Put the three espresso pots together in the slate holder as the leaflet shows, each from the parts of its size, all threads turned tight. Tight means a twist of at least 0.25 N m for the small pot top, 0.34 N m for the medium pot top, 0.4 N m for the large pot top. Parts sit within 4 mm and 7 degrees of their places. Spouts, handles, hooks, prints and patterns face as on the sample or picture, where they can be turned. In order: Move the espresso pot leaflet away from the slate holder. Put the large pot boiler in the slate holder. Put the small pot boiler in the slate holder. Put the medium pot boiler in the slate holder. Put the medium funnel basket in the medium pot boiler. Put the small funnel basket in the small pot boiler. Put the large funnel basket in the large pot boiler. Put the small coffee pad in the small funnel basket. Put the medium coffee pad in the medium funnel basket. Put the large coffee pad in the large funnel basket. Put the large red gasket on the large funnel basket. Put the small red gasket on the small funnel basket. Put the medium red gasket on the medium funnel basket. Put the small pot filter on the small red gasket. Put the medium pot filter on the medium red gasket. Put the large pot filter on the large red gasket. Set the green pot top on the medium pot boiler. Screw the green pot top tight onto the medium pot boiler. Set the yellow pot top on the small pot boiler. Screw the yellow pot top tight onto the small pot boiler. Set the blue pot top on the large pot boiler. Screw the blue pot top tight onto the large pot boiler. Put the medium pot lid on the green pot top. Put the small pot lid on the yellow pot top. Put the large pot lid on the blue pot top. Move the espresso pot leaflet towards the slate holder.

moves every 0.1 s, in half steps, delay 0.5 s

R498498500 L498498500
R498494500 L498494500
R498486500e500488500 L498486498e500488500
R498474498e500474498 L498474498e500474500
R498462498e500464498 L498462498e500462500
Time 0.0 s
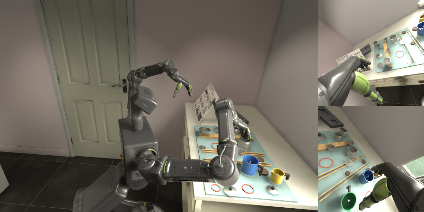C525 R601635450500600500596500527096t515488623i521606624m504606625r487607622l472604602e562623377 L543613535500600499404500472096t515512623i521394624m504394625r487393622l472396602e460594568

R498454498e500458500 L498454500e500458500
R498446500e499452504 L498446500e501454496
R498450500e500454502 L498450500e501456496
R498456500e500460500 L498456500e500460500
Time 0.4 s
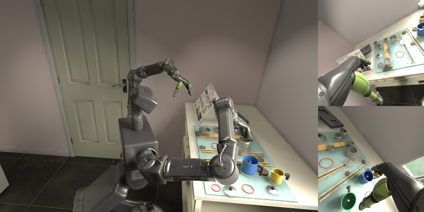C525 R601632450500600500596500527096t515488623i521606624m504606625r487607622l472604602e562620377 L543609535500600499404500472096t515512623i521394624m504394625r487393622l472396602e460591568

R498460498e500462500 L498460498e500460500
R498458498e500460500 L498458498e500460500
R498460500e500460500 L496460497e500460502
R498456500e500458500 L496456499e500458500
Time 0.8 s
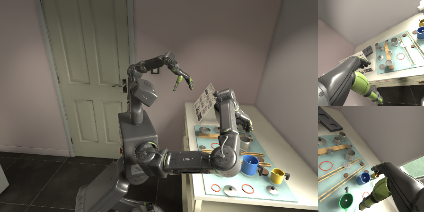C525 R601622450500600500596500527096t515488623i521606624m504606625r487607622l472604602e562610377 L544599535500600499404500472096t515512623i521394624m504394625r487393622l472396602e460581568

R498456500e500458500 L498456500e500458500
R498458500e500460500 L498458500e500458500
R498458500e500460500 L496458497e500460500
R496460497e500462498 L496460497e500462502
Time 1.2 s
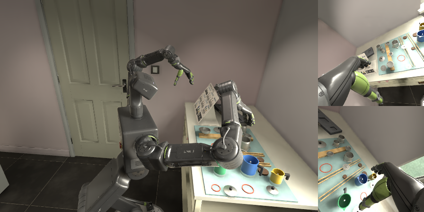C525 R601613450500600500596500527096t515488623i521606624m504606625r487607622l472604602e562601377 L544590535500600499404499472096t515512623i521394624m504394625r487393622l472396602e460572568

R496460497e500460498 L498460500e500460502
R498458498e500458500 L498458500e500458500
R498460500e500460500 L498460498e500460502
R498470500e501466496 L496470497e499464504
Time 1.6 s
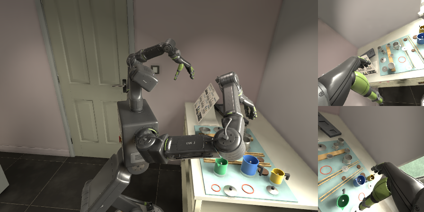C525 R602604450500600500596500527096t515488623i521606624m504606625r487607622l472604602e562592377 L544581535500600499404499472096t515512623i521394624m504394625r487393622l472396602e460563568

R498482498 L496484499e499480504
hold
R496498499
hold
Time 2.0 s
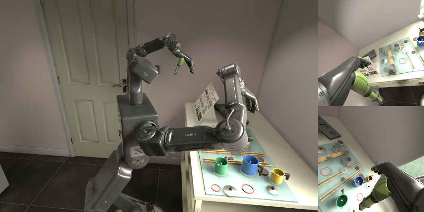C525 R601595450500600500596500527096t515488623i521606624m504606625r487607622l472604602e562583377 L544572535500600499404499472096t515512623i521394624m504394625r487393622l472396602e460554568

hold
L498496498
hold
Ri501500500r500494501l500499500
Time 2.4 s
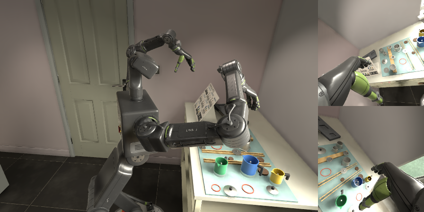C525 R602593450500600500596500527096t515488623i521606624m504606625r487607622l472604602e562580377 L543571535500600499404499472096t515512623i521394624m504394625r487393622l472396602e460551569

Ri502500500m501500500r500467498l502482507
Rm502500500r502439474l505451500
Rm502500500r502446453l507438474
Ri501500500r504471452l505458454
Rr502493474l503487462
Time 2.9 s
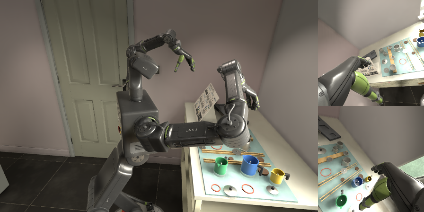C525 R601593450500600500596500527096t515488623i521606624m504606625r487605622l472604602e562580377 L544570535500600499404499472096t515512623i521394624m504394625r487393622l472396602e460551568

Rr500499492l501500483
Rr500500495l501500494
Rr500501496l500500496
R498498502502500500500l500500498
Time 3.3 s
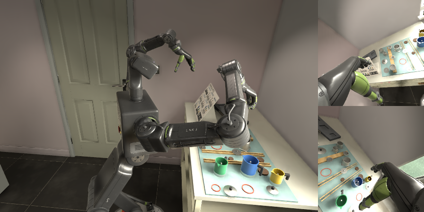C525 R601593450500600500596500527096t515488623i523606624m506606625r490541578l478539580e562580377 L544570535500600499404499472096t515512623i521394624m504394625r487393622l472396602e460551568

R495502507506498503500l500500499
R492504515509498505500
R491506521515498508500e500502498
R488508526519496511500e499502494
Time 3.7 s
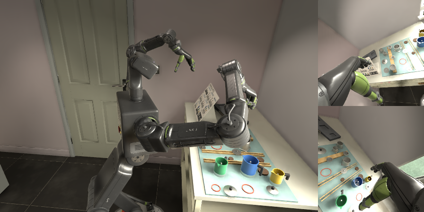C525 R601593450500600500596500527096t515488623i524605624m506606625r490540567l479539561e562580377 L544570535500600499404499472096t515512623i521394624m504394625r487393622l472396602e460551568

R485510532524496514500e499506494
R482510538527498518500e499506494
R479506541531498521500e501510494
R477500547536498526500e501512492
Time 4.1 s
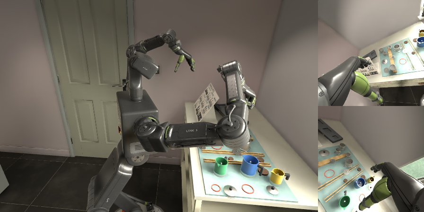C525 R600594453496600507596502528096t515488623i524605624m506606625r490540567l479539560e562581377 L544570535500600499404499472096t515512623i521394624m504394625r487393622l472396602e460551568

R474498549542500531500e500514490
R474490551545504535500e500514490
R474482551548506540500e500514490
R479472547552510544500e500516488
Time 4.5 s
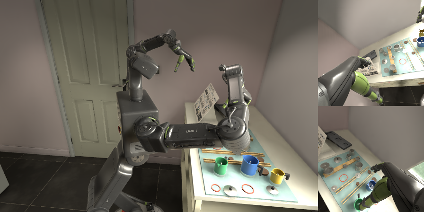C525 R596596462483595527594508532096t515488623i524605624m506606625r490540567l479539560e562582375 L543570535500600499404499472096t515512623i521394624m504394625r487393622l472396602e460551568

R483464542553512549500e500518488
R492454537556516553500e498516488
R508446530560520560500e498518488
R524440518561522566500e498518488
